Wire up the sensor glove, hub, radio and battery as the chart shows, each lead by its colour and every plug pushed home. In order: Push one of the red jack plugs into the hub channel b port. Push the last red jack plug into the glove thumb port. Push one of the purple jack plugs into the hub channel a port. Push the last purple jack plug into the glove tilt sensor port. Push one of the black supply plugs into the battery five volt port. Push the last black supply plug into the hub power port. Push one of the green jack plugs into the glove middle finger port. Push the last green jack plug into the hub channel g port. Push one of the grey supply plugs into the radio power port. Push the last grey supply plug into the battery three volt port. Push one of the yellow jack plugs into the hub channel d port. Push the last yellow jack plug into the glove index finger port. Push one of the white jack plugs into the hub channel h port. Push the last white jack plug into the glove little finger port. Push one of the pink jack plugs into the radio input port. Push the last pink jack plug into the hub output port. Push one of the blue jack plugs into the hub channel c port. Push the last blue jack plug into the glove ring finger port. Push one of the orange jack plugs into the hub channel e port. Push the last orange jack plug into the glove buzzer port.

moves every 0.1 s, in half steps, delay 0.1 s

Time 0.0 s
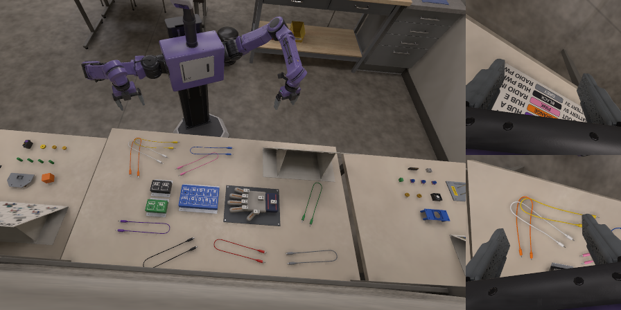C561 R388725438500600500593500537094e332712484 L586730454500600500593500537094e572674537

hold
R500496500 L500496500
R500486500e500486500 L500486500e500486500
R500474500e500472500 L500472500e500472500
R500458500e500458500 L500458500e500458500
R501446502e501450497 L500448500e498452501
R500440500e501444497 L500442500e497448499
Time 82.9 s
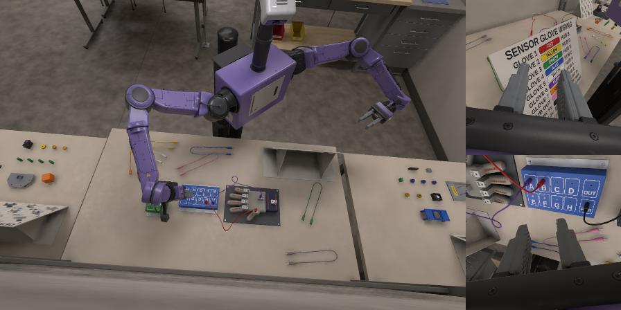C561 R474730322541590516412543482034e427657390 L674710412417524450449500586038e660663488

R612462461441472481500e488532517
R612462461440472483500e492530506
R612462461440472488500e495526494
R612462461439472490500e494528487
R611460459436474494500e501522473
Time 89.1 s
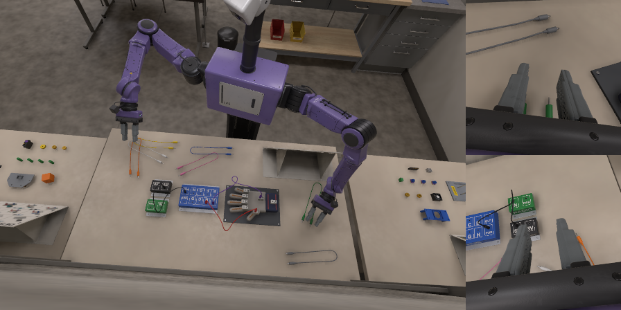C561 R402712379494570429400500509034e412667501 L620773308461558428411498546038e627660363

hold
hold
hold
L501528502500500500486
L501554502
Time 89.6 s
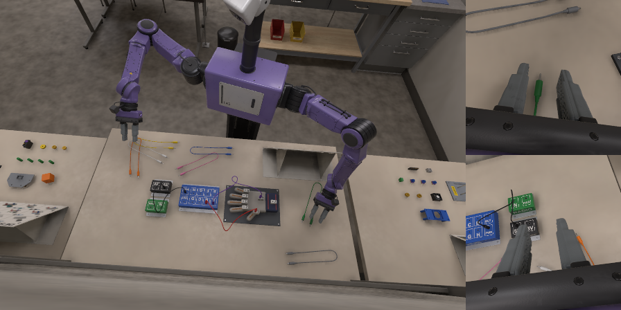C561 R402713379494570429400500509034e412667501 L622776310466562429410500543029e627661363

L503566501
L504554500e506552493
L503532501e499532494
L499514503e498514496
hold
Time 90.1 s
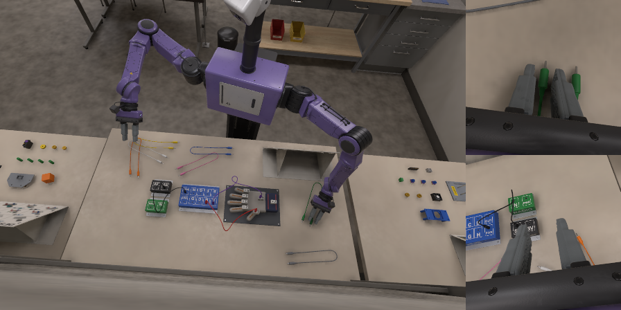C561 R402712379494570429400500509034e412667501 L623786310466561429410500543024e629671362

L498502501
hold
L500502500503502501477
hold
hold
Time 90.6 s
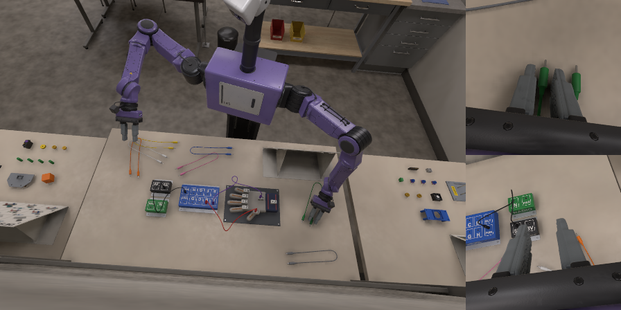C561 R402713379494570429400500509034e412667501 L623786310465562429410500544011e629671362

L497502499500500500500
hold
hold
hold
L497492499
L497480499
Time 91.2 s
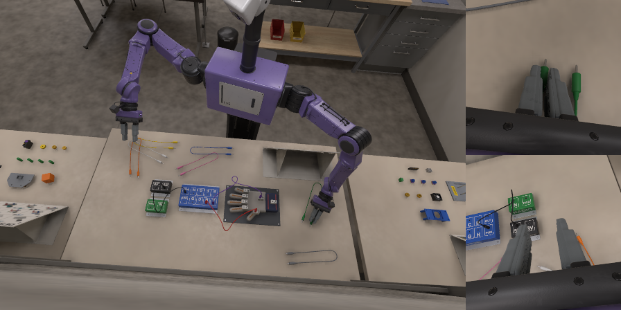C561 R402713379494570429400500509034e412667501 L623786310465562429410500544010e629671362

L493452499498504496500
L487426501499508492500
L478396501495518485500e454400501
L470376501494528476500e431382503
L462362499491536471500e413374511
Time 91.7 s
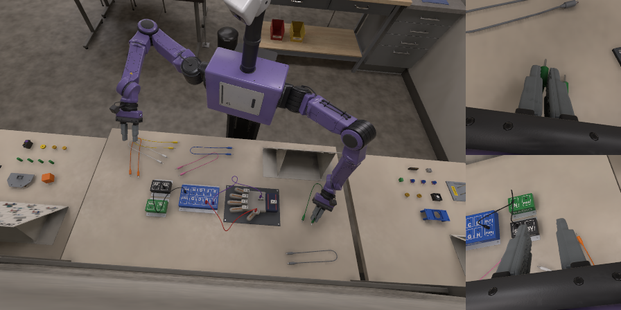C561 R402712379494570429400500509034e412667501 L620769310464563431415508552010e621653363

L456356500490542467500e401374525
L454354501489544466500e395382539
L453354504489546466500e391392551
L453354504487546466500e392404562
L452354502487548466500e394418572
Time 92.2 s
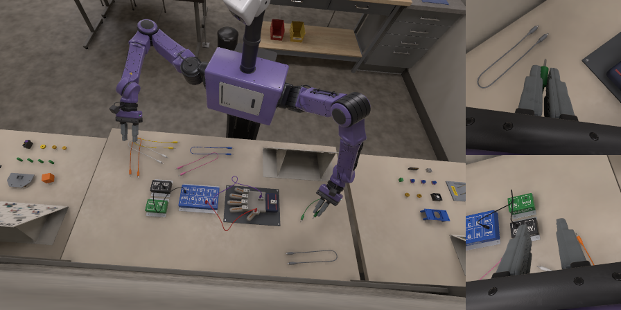C561 R402713379494570429400500509034e412667501 L610739310460568438439531573010e598626372

L452354502488548468500e399430578
L452354502486548469500e407444581
L452354502487548471500e419456583
L452354502485550472500e431466580
L456356500485550472500e447476572
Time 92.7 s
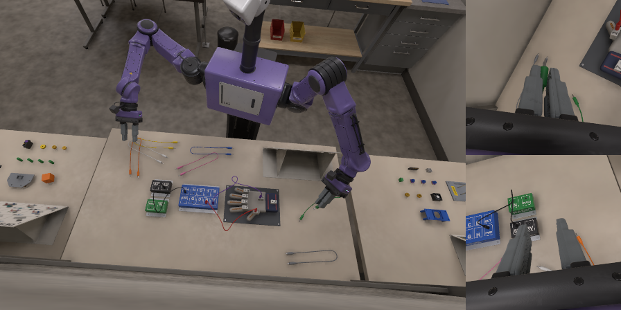C561 R402713379494570429400500509034e412667501 L600705311456572446479551584010e577614391

L461362496485552472500e465482560
L469376485486552473500e487490539
L479396477485552476500e505494515
L489430466483552477500
L497460460482550480500
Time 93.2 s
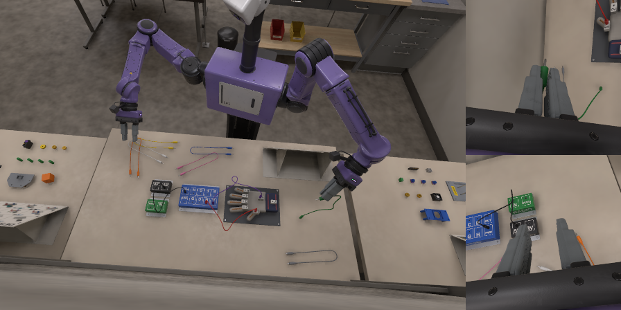C561 R402713379494570429400501509034e412667501 L592677308452576456525560576010e574611398

L499488454482550480500
L496502453482550480500
L485508452480552480500e520520452
L474510452481552482500e513522450
L463510451481552482500
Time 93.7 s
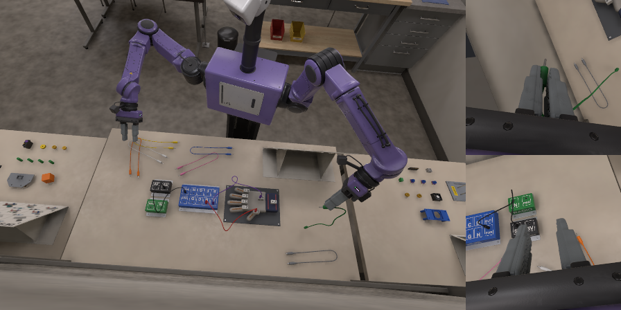C561 R402712379494570429400500509034e412667501 L591675298448578465561562549010e580615388

L453510449480552485500
L444508449478552486500
L439508453479552488500
L430508461479552488500
L423508471479552488500e481526467
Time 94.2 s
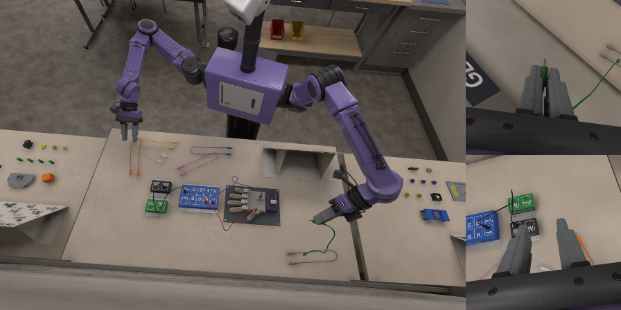C561 R402712379494570429400500509034e412667501 L579677286446580476581558509010e581621377

L417506482478552490500e474522477
L417506491479552492500
L426506496480552494500
L438508499480554494500
L451514498478554495500
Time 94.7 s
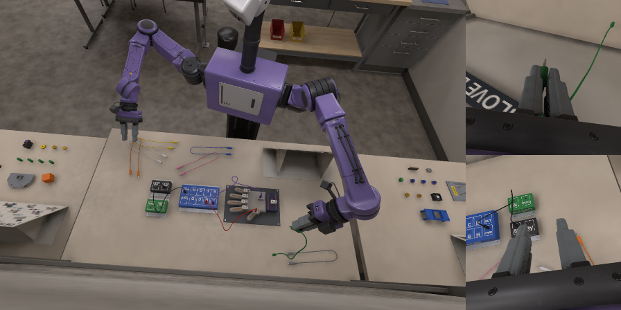C561 R402713379494570429400501509034e412667501 L561679283444581486580549465010e577625373

L459524497479554496500
L461544502477552497500e486520480
L464566512478552499500e480518485
L463588534478552499500e472508497
L465600558478554499500e470500507
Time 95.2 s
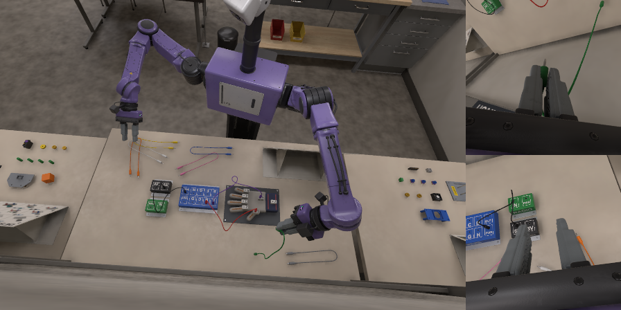C561 R402713379494570429400500509034e412667501 L550691285442581497554536424010e574629369

L466608579477554502500e464492518
L466612594477554502500e463492519
L467612601477554504500e464496516
L467614603477554504500e466502511
L467614603478554505500e469510503
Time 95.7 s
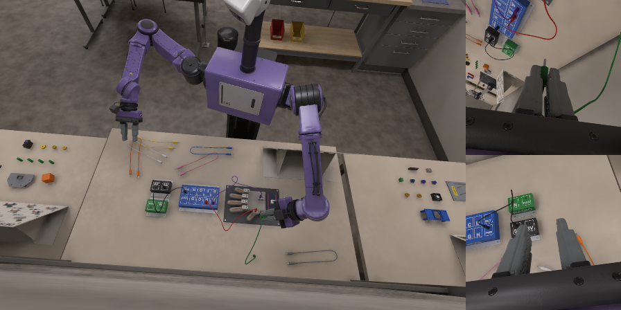C561 R402713379494570429400500509034e412667501 L543714303441580506520522405010e566628372

L467614601478554505500e470516496
L469612595479550507500e471524489
L472610588479546507500e474530481
L477608574484538507500e478540475
L482604557487530506500e482548469
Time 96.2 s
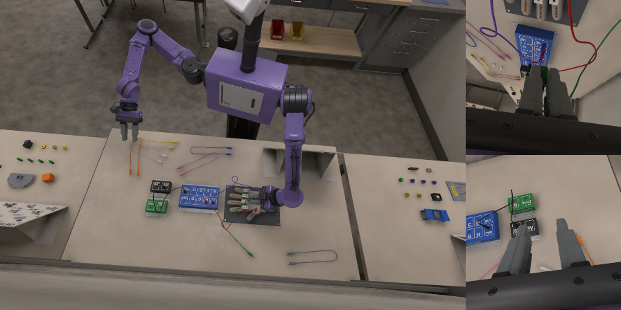C561 R402712379494570429400500509034e412667501 L535740325441579516480506402010e559634369

L490598535493518503500e488554464
L496590520495510502500e492556462
L499578507
L501566502
L501548502
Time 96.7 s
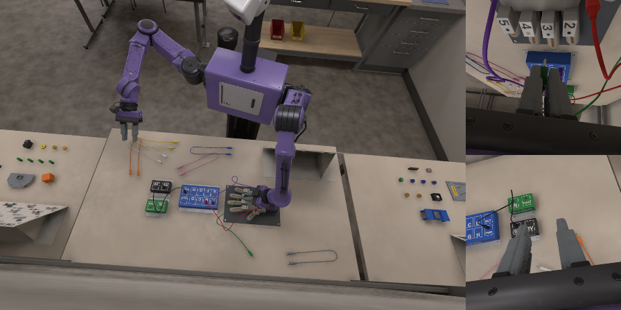C561 R402713379494570429400500509034e412667501 L533761332441578520469500405010e558646361

L500530500
hold
L500504500
hold
hold
L504502498
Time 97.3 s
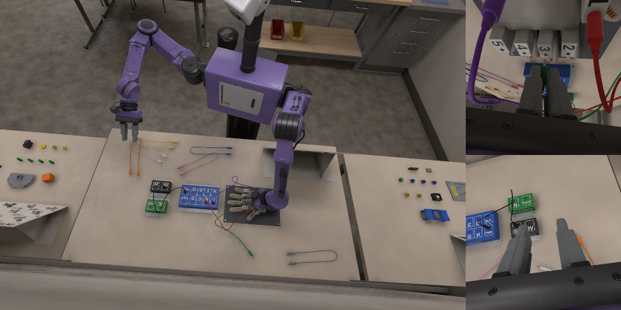C561 R402713379494570429400500509034e412667501 L533767332441579519469500405010e558649360

L506502499
L506506499
L504506498
L502510499
L500510500
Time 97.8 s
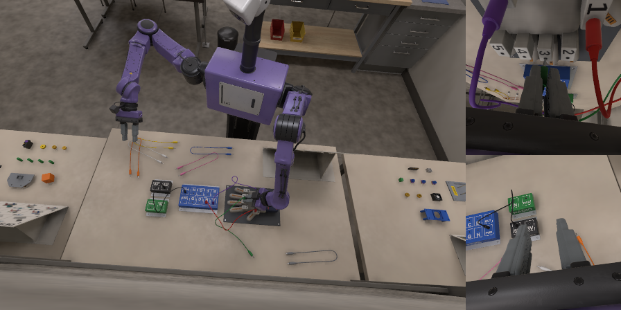C561 R402713379494570429400500509034e412667501 L534768331441578519469500405010e558650359

hold
hold
L500502500
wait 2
L500512500
L500520500
L500526500
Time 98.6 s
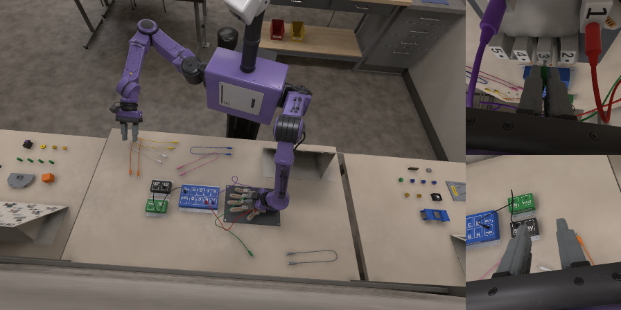C561 R402712379494570429400500509034e412667501 L534769332441578519469500405010e559652358

L500524500
L500524500
hold
hold
hold
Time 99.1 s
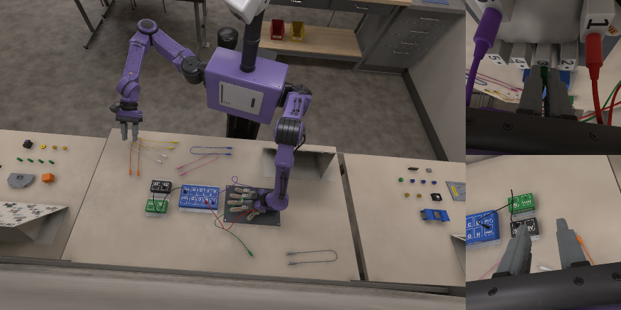C561 R402712380494570429400501509034e412667501 L534771332440578519469500405010e560653357

L502506499e485500507
L502498499
hold
L502496499
hold
hold
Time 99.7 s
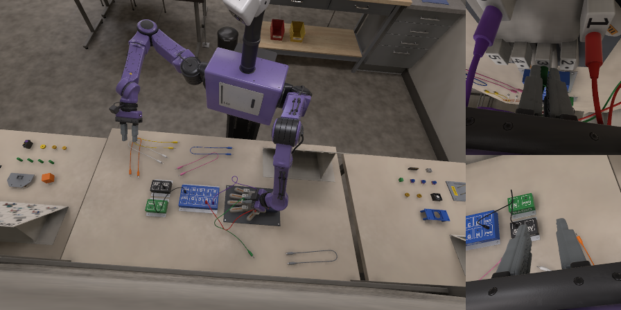C561 R402713379494570429400501509034e412667501 L534771332441578519469500405010e558653358

hold
L502498499
L502500499500502500510
L502500499500502500509
L503500501500500500500
L504494500
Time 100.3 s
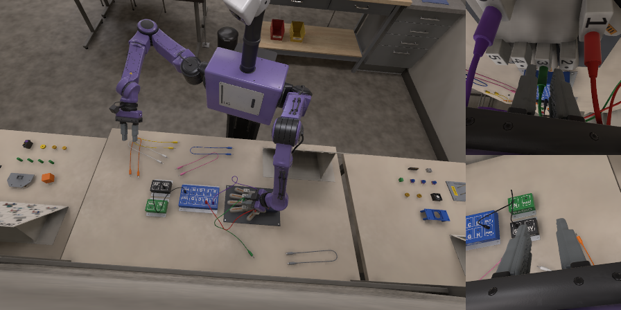C561 R402712379494570429400500509034e412667501 L534771331441579520468500405019e558653358

L510484498
L521468493
L531452490
L539436489
L540422486e517448523
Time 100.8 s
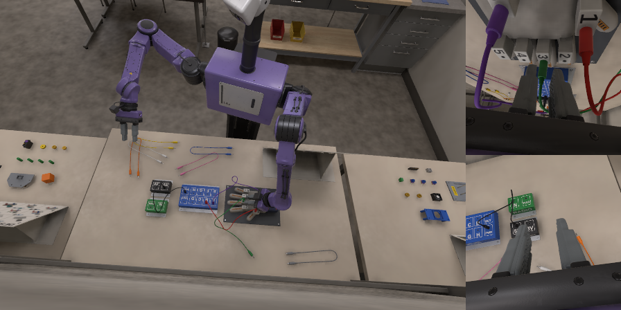C561 R402713379494570429400500509034e412667501 L538765330441579519469500405019e561647360

L538410487e514442531
L531400490e511438539
L522388495e511432548
L512380497e508430558
L504382498e509436559
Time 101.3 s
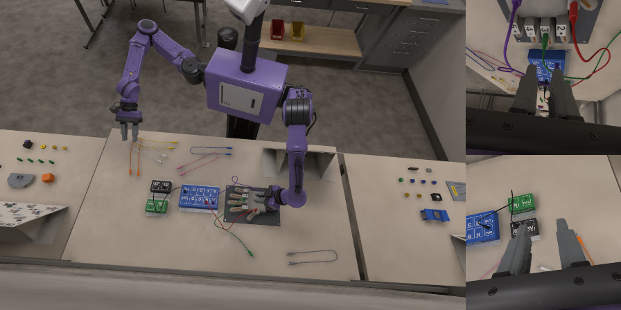C561 R402713379494570429400500509034e412667501 L546739328441579519469500405019e564632369

L500394500e508446556
L500420500e507462541
L500446500e505476526
L500474500
L499490498
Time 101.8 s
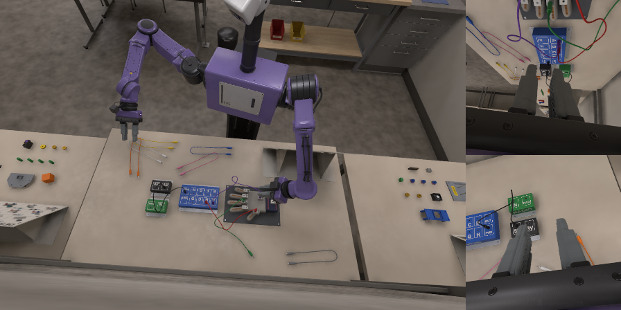C561 R402713379494570429400500509034e412667501 L546722328441579519469500405019e565623379

hold
hold
hold
B500500499
B500500492
B500500479
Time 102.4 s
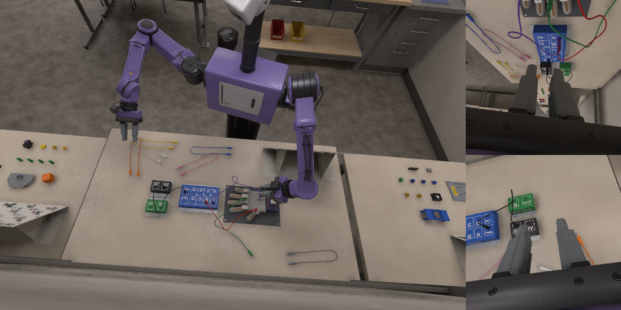C561 R401713380494570429400500509034e412667502 L545722327441579520468500405019e564623378

B500500463
R497500503 B500500450
L496498502 B500500439
R498500505 L496498502 B500500431
L498500501500502500500 B500500426
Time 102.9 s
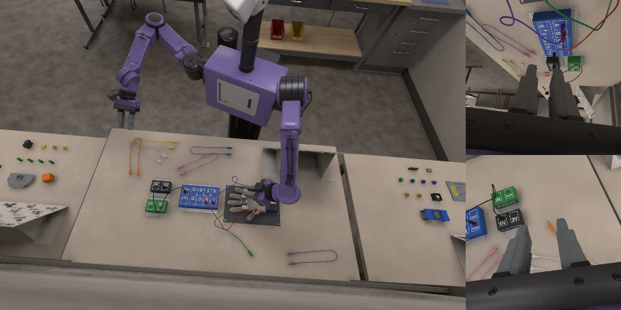C561 R389713406480570432404500528034e424667524 L521722327446579531451500413019e550623373

B500500426
B500500428
B500500434
B500500442
B500500454
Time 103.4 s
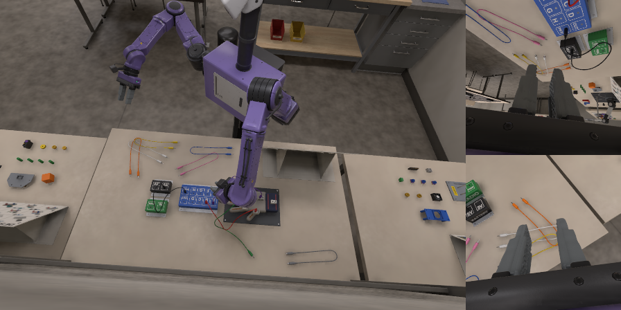C561 R382713443464570439414501551034e445667549 L489722334456579543430500429019e529623371

R501500497 B500500468
L504500498 B500500484
R501500493 L505500498500498500500
hold
hold
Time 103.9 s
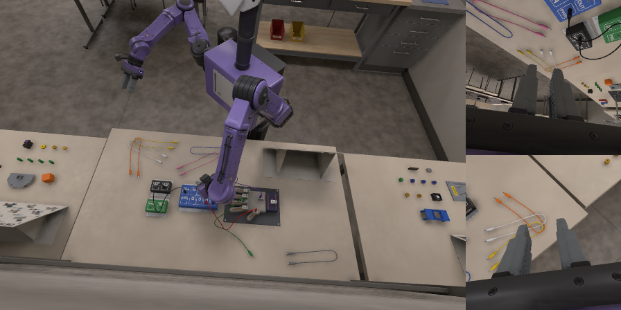C561 R381713452460570441417501556034e450667554 L482722337458579546426500432019e524623372

hold
hold
R500502500 L500502500
R500512500e500512500 L500512500e500512500
R502528499e500528500 L502528499e500528500
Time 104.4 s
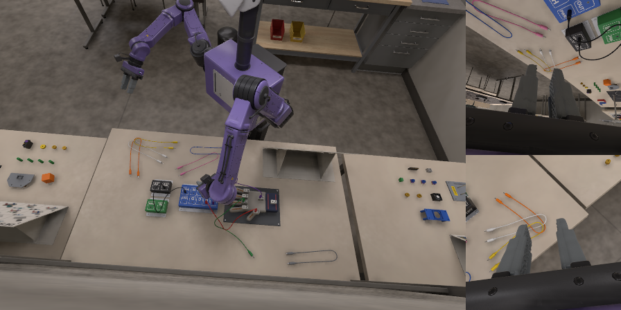C561 R381713451460570441417500556034e450667553 L482722337458579546426500432019e524624371

R500546500e500544500 L500546500e499544498
R500556500e500548500 L500556500e498552496
R498558501e500550500 L498558501e498554496
R500550500e500550500 L500550500e500550500
R500534500e500546500 L500534500e502540505
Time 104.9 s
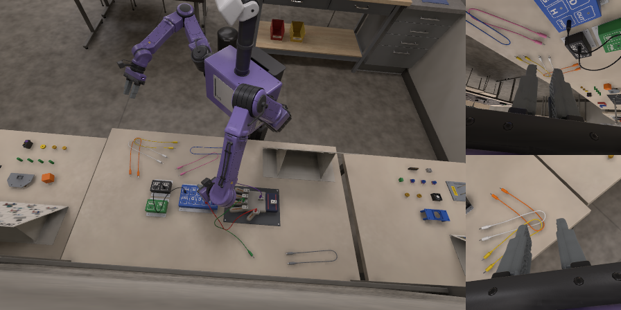C561 R381725451460570441417501556034e450678553 L482735337458579546426500432019e523635371

hold
hold
hold
hold
hold
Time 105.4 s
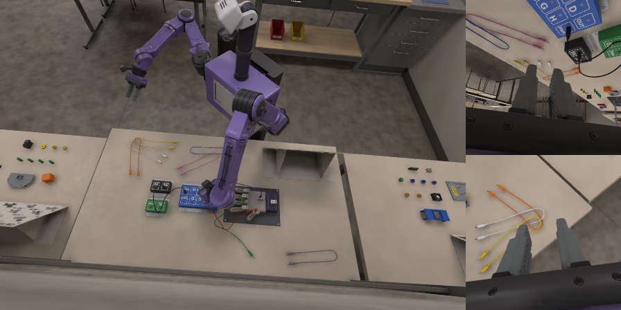C561 R381727451460570441417500556034e450681553 L482736337458579546426500432019e524637372

L508498499509506481500
L515494500515510460503
L519492498520514447500
L519490498519516445500e469538479
L522488495519518445503e469542475
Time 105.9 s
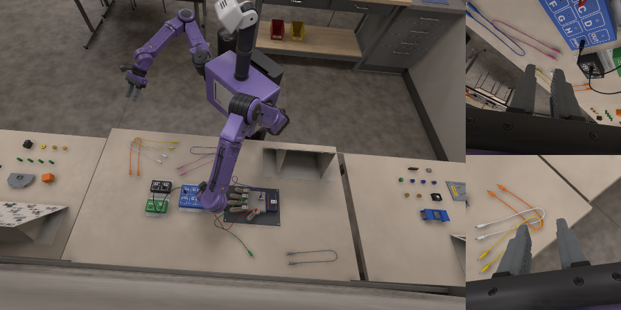C561 R381727451460570441417500556034e450681553 L485735336485581556426528439022e520642369

L525484493517520446507
L531478486514522448500
L535476480510526449503
L539474474508528450500
L540474471506530451500
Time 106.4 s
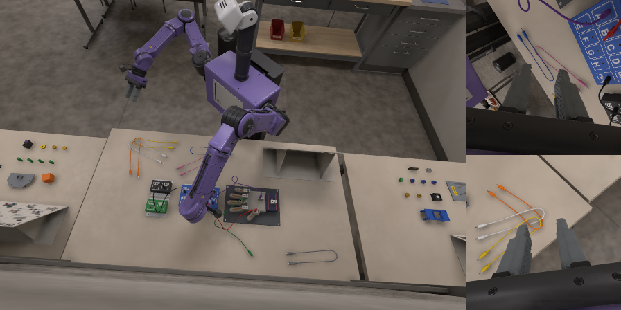C561 R381727451460570441417500556034e450681553 L492730333529572563435563457032e515651362

L546476462503534453500
L553480452503538457504e478544486
L560482442500542461500
L563486436497546464500
L569490429495550469500
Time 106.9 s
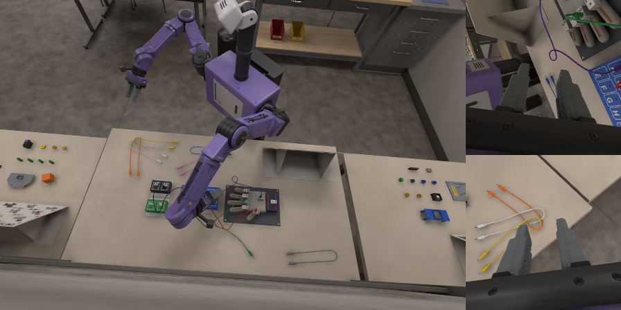C561 R381727451460570441417500556034e450681553 L505725321568556548450583475036e511660358

L574494421491552475500
L578502414485552487500
L577510408479554498500
L571524409474552512500
L562538415470548520500
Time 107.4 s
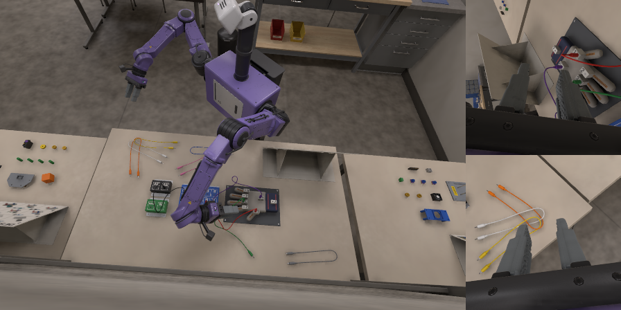C561 R381727451460570441417500556034e450681553 L523727300584553507448584483036e515656357

L553552423465540529500
L546564431463534534500
L537576437459526540500
L534584443456520544500
L531592447453512547500
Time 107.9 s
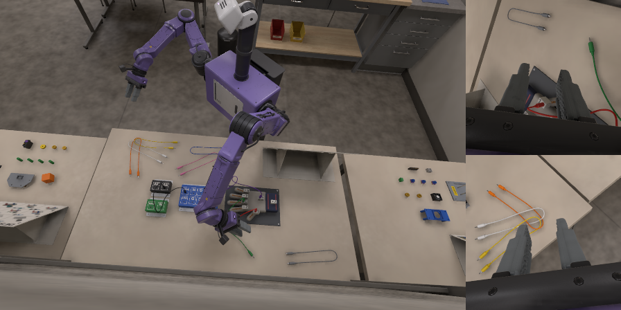C561 R381727451460570441417501556034e450681553 L532741286568569473426563474036e523648357

L530600449450504549500
L531610451446492551500
L531614453443478550500
L528610459449466547500
L524598470458460543500
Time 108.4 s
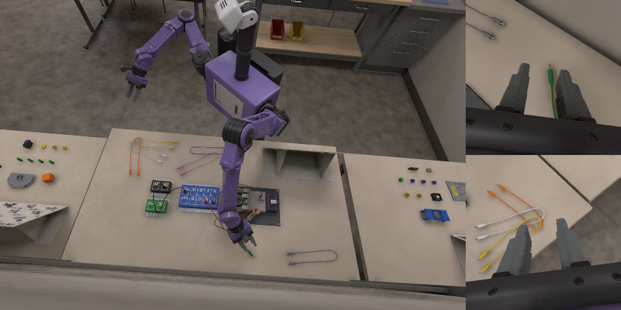C561 R381727451460570441417500556034e450681553 L539765274546572449416517448036e513660356

L518572481472470526500
L512548488483484510500
L506524495491496500500
hold
hold
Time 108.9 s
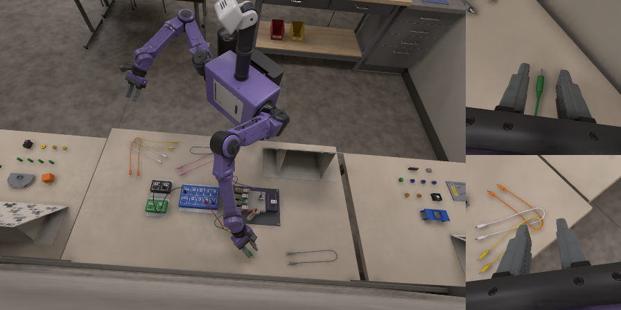C561 R381727451460570441417500556034e450681553 L542776271546569445423500436036e505674356

hold
hold
L500526500501500502488
L499550498501498502500
L499564498
